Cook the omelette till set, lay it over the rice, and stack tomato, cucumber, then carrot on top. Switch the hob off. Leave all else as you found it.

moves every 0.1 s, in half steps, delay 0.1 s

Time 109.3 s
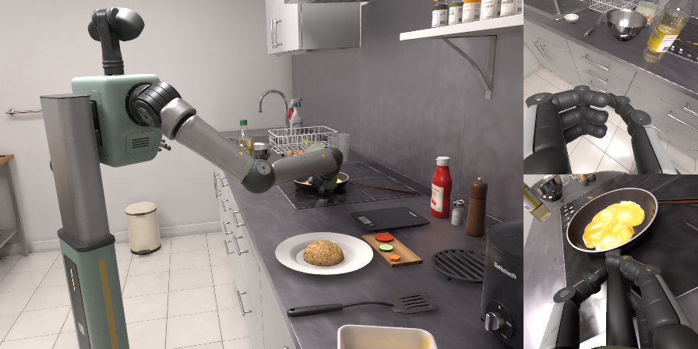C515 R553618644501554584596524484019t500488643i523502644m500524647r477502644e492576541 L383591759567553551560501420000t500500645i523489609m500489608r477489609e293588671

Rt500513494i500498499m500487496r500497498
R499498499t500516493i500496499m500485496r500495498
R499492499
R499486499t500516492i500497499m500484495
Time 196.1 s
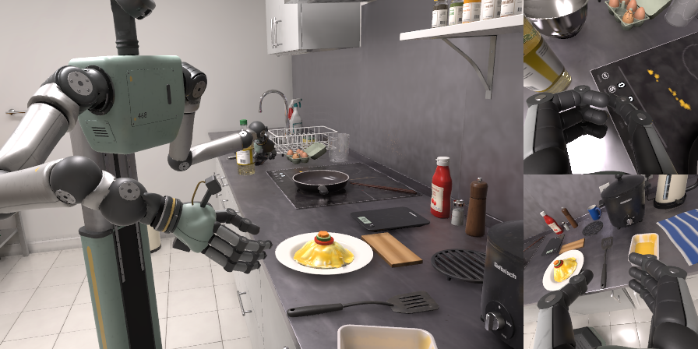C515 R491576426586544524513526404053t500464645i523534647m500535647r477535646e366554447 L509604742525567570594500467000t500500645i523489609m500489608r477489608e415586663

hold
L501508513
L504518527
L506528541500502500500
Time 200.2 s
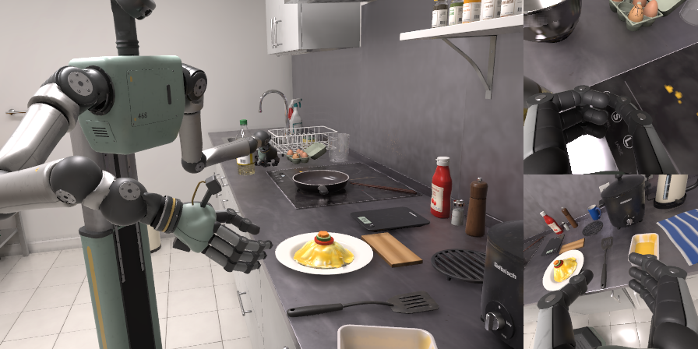C515 R491576426586544524513526404053t500464645i523534647m500535647r477535646e366554447 L512615759525567570594500466000t500501645i523489609m500489608r477489608e427589662

L493442460e476494504
L492448463e479494507
L494452467e481492509
L494460473e486492511
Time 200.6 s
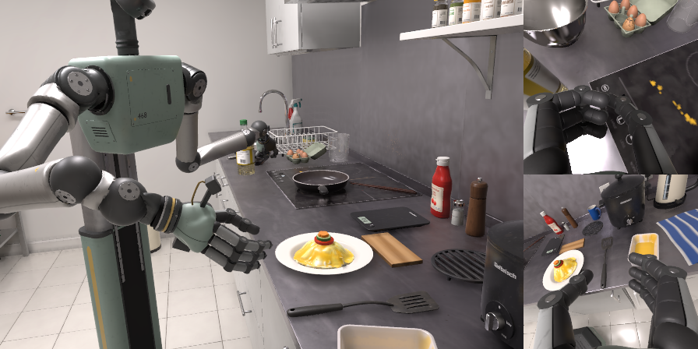C515 R491576426586544524513526404053t500464645i523534647m500535647r477535646e366554447 L511603750526566570594500466000t500500645i523489609m500489608r477489608e422588662

L496468479e490492510
L496478484e493494510
L497488494e497498506
Le500500503
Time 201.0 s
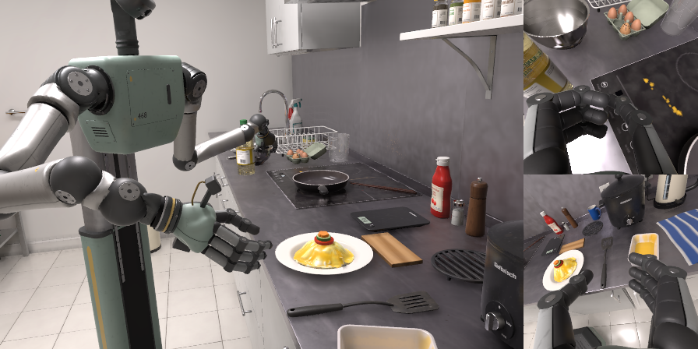C515 R491576426586544524513526404053t500464645i523534647m500535647r477535646e366554447 L510596744525567570594500466000t500500645i523489609m500489608r477489608e419587664

hold
L499500501
L499500499
L502496487501504499500
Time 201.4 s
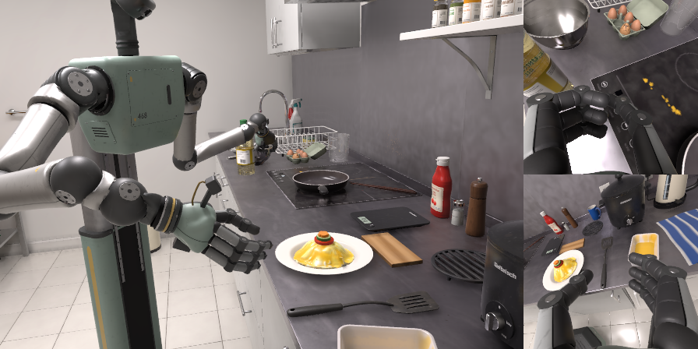C515 R491576426586544524513526404053t500464645i523534647m500535647r477535646e366554447 L510596744525567570594500466000t500500645i523489609m500489608r477489608e419586665

L505490473501508499500
L507486455503512497500
L510484441506516497500
L513480430507520496500
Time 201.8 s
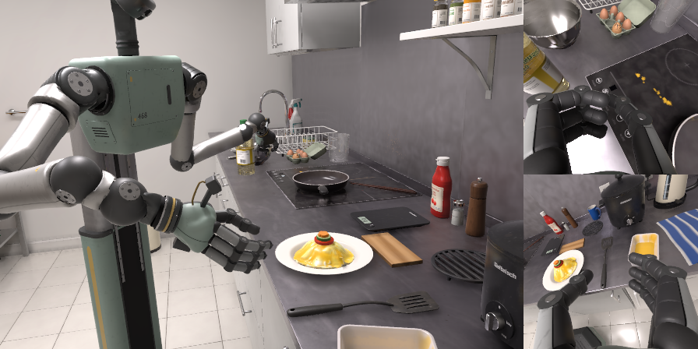C515 R491576426586544524513526404053t500464645i523534647m500535647r477535646e366554447 L512593734532564569591500458000t500500645i523489609m500489608r477489608e414586663

L516478421507522496500
L516476418509522495500e451468524
L516476421509522495500e451454544
L514480434506520494500e465448556
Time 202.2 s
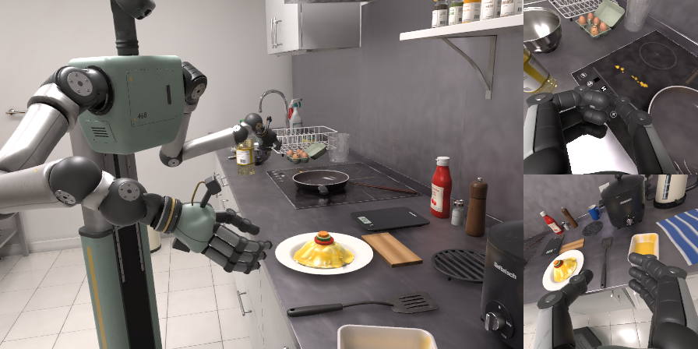C515 R491576426586544524513526404053t500464645i523534647m500535647r477535646e366554447 L515589719544559567584500445000t500500645i523489609m500489608r477489608e406582665

L513482447504516496500e477444563
L509488463503512497500e493452554
L506494475501508499500e499464540
L503496486e502482520
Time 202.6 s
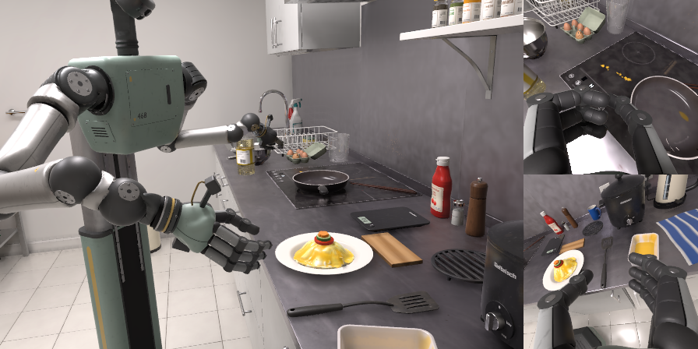C515 R491576426586544524513526404053t500464645i523534647m500535647r477535646e366554447 L518586707553556564577500436000t500500645i523489609m500489608r477489608e400568680

L500498497e501496504
hold
hold
hold
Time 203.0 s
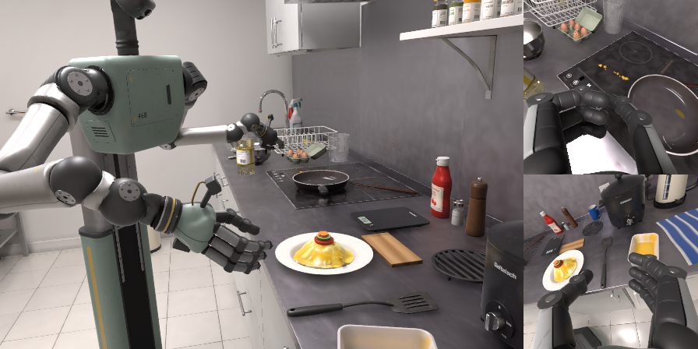C515 R491576426586544524513526404053t500464645i523534647m500535647r477535646e366554447 L518586706553556563577500436000t500500645i523489609m500489608r477489608e401567681

hold
Lt500504502i500499504m500500504r500499504
Lt500522507i500490521m500491521r500491521
Lt500548507i500466536m500467536r500467536
Lt500563501i500450532m500451532r500451532
Lt500552496i500449515m500449515r500449515
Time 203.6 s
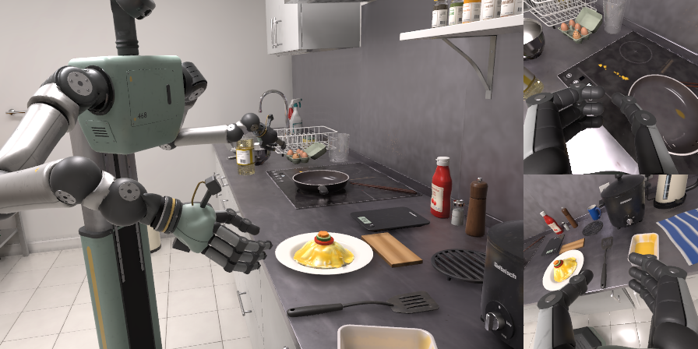C515 R491576426586544524513526404053t500464645i523534647m500535647r477535646e366554447 L518586706553556563577500436041t500528653i523469639m500469639r477469639e400568681

Lt500538492
hold
Li500495499m500495499r500495499
hold
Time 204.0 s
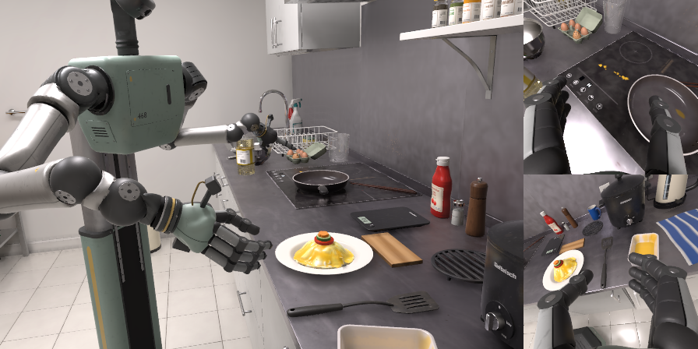C515 R491576426586544524513526404053t500464645i523534647m500535647r477535646e366554447 L518586706553556563577500436126t500573646i523427647m500428647r477428647e400568681

hold
hold
hold
hold
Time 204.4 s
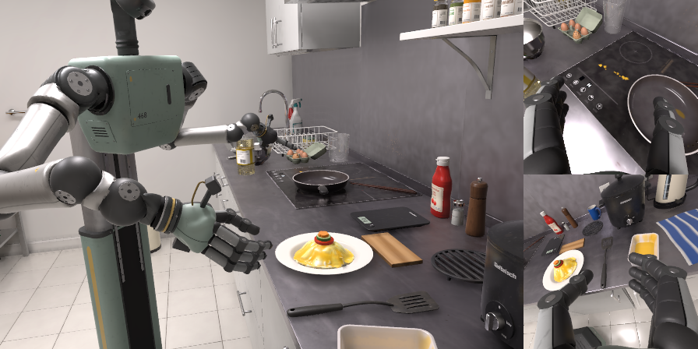C515 R491576426586544524513526404053t500464645i523534647m500535647r477535646e366554447 L518586706553556563577500436126t500576645i523426646m500426646r477426646e400567681

hold
hold
hold
hold
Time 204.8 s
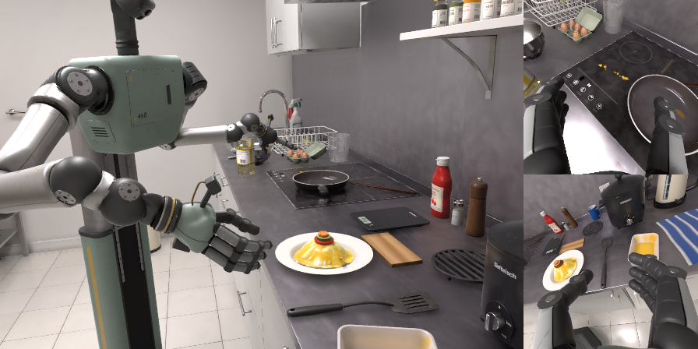C515 R491576426586544524513526404053t500464645i523534647m500535647r477535646e366554447 L518586706553556563577500436126t500576645i523426646m500426646r477426646e400567681

hold
hold
hold
hold
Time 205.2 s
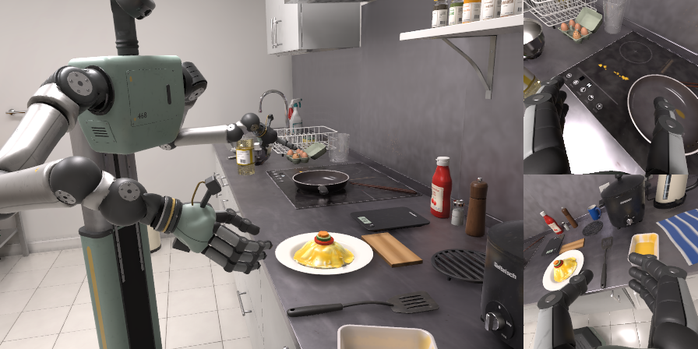C515 R491576426586544524513526404053t500464645i523534647m500535647r477535646e366554447 L518586706553556563577500436126t500576645i523426646m500426646r477426646e400567681

done
